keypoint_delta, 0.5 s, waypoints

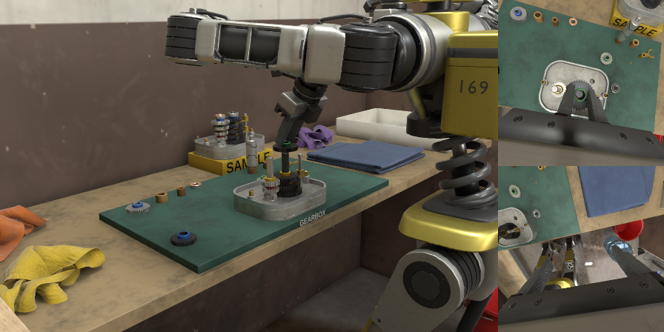R 363 89 1241, 0 100 0, 72 0 70, 110. L 76 249 1060, -35 87 36, 72 0 70, 24. Base. Camera 1228, -1 28 96, 100 3 0

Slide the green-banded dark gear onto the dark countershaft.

R501500500499500500499500500 L499528501484501482518501515 B499500500
